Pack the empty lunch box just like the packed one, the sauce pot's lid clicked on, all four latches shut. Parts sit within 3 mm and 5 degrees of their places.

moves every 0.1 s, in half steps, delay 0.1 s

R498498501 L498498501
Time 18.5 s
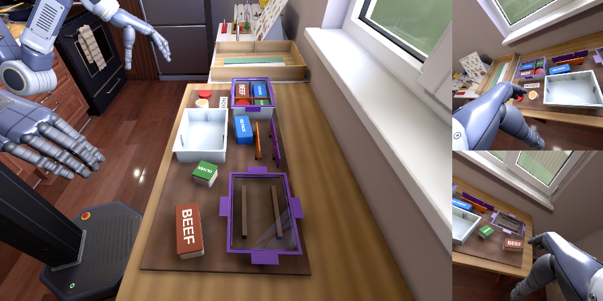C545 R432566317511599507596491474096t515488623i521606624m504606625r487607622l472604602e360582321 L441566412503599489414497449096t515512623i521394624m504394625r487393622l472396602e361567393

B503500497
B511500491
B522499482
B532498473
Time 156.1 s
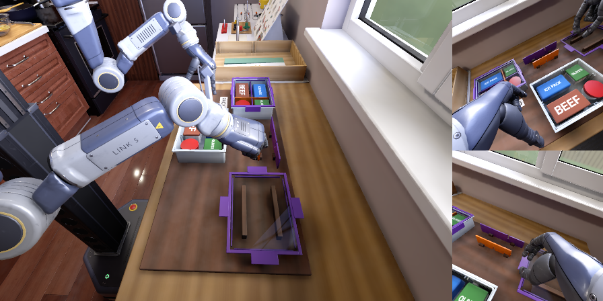C545 R512596356500594534600501498020t515529625i523564625m506564625r490540566l478539560e422572292 L476595428479593470402481508063t515508624i515403626m506457574r490460566l479461559e398582425

R564502580473500498500 L518496566465494488500
R564502580473502498500e599430575 L518494566465492488500
R564504578474502500500 L518494566467492487500
R560510573474502500500 L516496561470492489500
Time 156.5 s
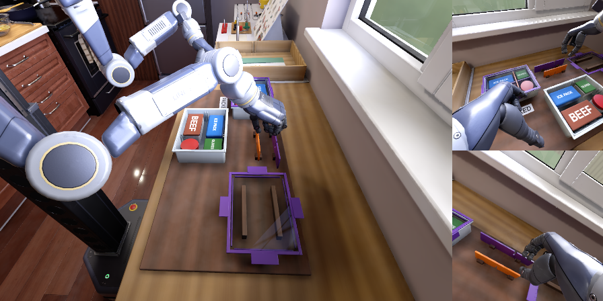C545 R529598375500599512600501498020t515529625i523564625m506564625r490540566l478539560e450554310 L482594445491582443400494507063t515508624i515403626m506457574r490460566l479461559e405580433

R551516563478500500500 L515498554473492491500
R531524539487500499500 L511498543478494494500
R512528514 L507496527485496495500
R502520499497502499500 L502496510493498499500
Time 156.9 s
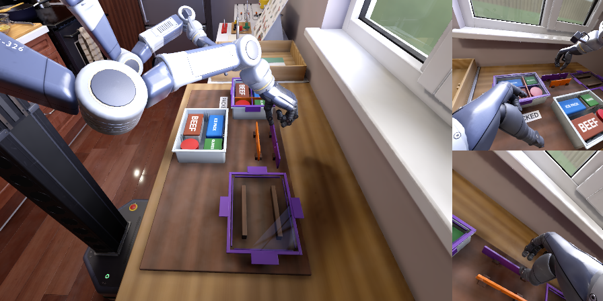C545 R537603385500600501600500498020t515529625i523564625m506564625r490540566l478539560e455545326 L485593454497572430400500503063t515508624i515403626m506457574r490460566l479461559e408578438

R498506494
R496500495500500500500
R497500497
hold
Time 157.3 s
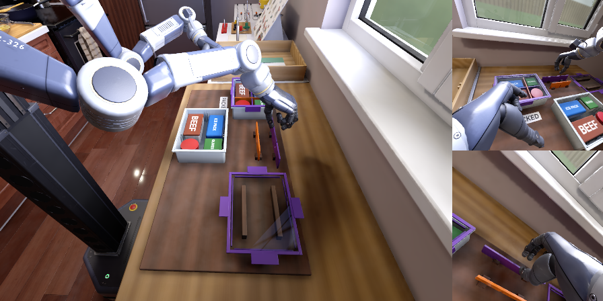C545 R537605385500600500600500498020t515529625i523564625m506564625r490540566l478539560e455545328 L485593455498570429400500503063t515508624i515403626m506457574r490460566l479461559e409578439

hold
hold
hold
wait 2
R497498497
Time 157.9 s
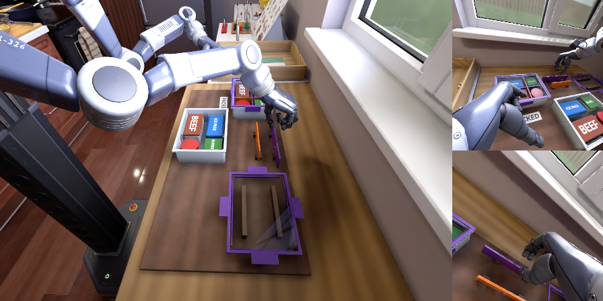C545 R537605385500600500600500498020t515529625i523564625m506564625r490540566l478539560e455545328 L485593455498570429400500503063t515508624i515403626m506457574r490460566l479461559e409578439

R496498495 L499498496
hold
hold
hold
R499522496
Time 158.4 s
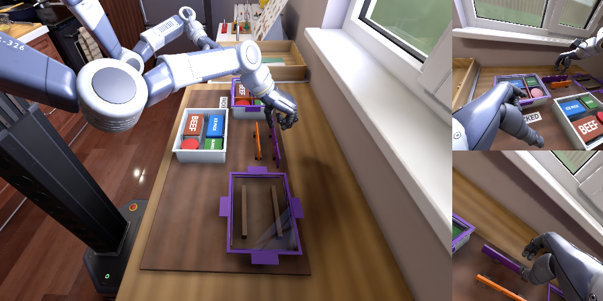C545 R537605384500600500600500498020t515529625i523564625m506564625r490540566l478539560e455545327 L485593454498570429400500503063t515508624i515403626m506457574r490460566l479461559e409578439

R499544496
R497546497
R497534499
R497518499
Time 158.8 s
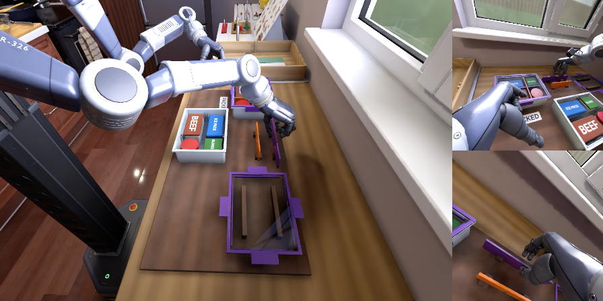C545 R537613384499600500600501498020t515529625i523564625m506564625r490540566l478539560e454546330 L485593454498570429400500503063t515508624i515403626m506457574r490460566l479461559e409578439

hold
hold
L497498497
Rt500505500i498497500m499497500
Rt501511497i498494498m499494497
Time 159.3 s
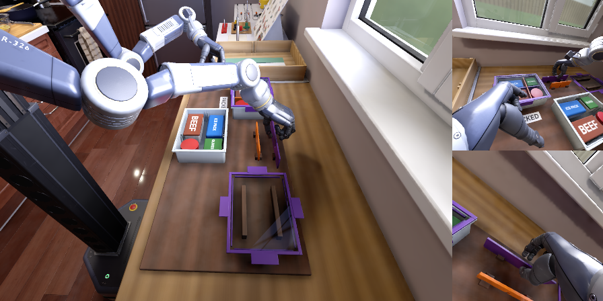C545 R537615384500600500600500498020t515530625i523564625m506564625r490540566l478539560e453547331 L485593454498570429400500503063t515508624i515403626m506457574r490460566l479461559e409578439

Rt502512497i499494498
Rt502512497i499494498m499494497
Rt501508498i500494498m499494497
Rt501508498i499494498m499494497
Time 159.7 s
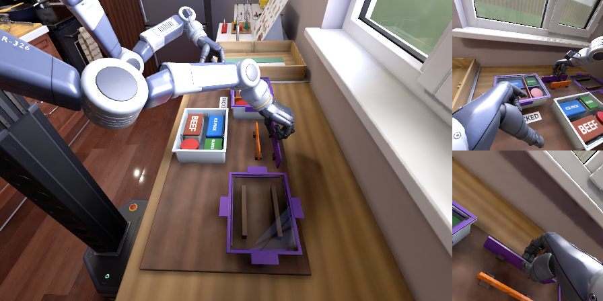C545 R537615384500600500600500498001t516541622i522558623m505558622r490540566l478539560e453547331 L485593454498570429400500503063t515508624i515403626m506457574r490460566l479461559e409578439

Rt501509498i500494498m500494497
Rt501510497i499494498m500494497
hold
hold
R499482496
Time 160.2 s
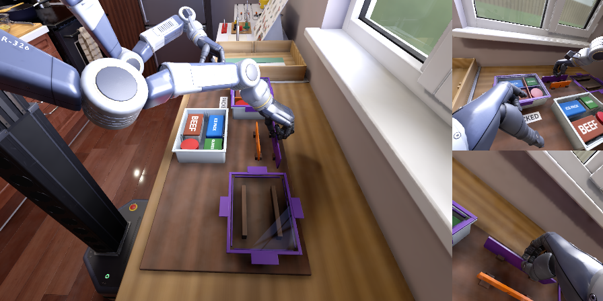C545 R537615384500600500600500498000t516542623i521556623m503556622r490540566l478539560e453547331 L485593454498570429400500503063t515508624i515403626m506457574r490460566l479461559e409578439

R499462496
R497438497
R491422499e514486475
R468428502
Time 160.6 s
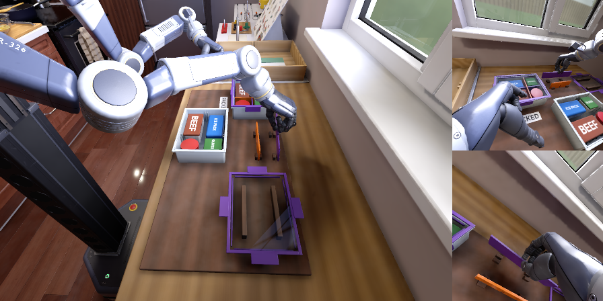C545 R537605384500600500600500498000t516541623i521556623m503555621r490540566l478539560e454546328 L485593454498570429400500503063t515508624i515403626m506457574r490460566l479461559e409578439

R439448505500500500500
R415474508
R399492511
R390502512e473538476
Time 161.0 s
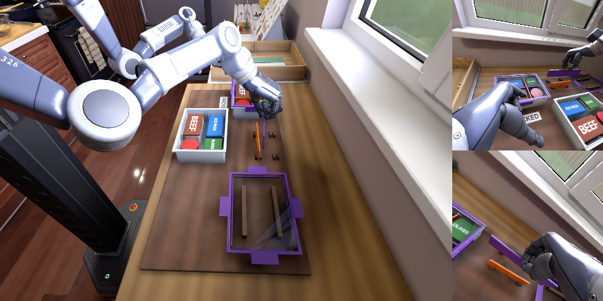C545 R523595386500600500600500498000t516541623i521556623m503555621r490540566l478539560e453549320 L485593454498570429400500503063t515508624i515403626m506457574r490460566l479461559e409578439

R389504512e473534481
R389504512e470534490
R390504512e470532495
R395504512e472528500
